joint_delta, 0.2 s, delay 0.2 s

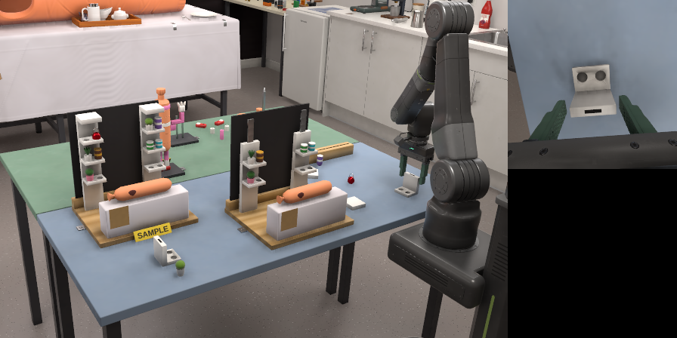R joints 19 30 115 0 36 -112, 359 -171 816, 0 0 -100, 100 6 0, 72. Torso joints 383. Base. Camera -827 1280 1607, 76 -52 -40, -55 -83 3

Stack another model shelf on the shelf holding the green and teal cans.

R501537507500455500500 B500500500
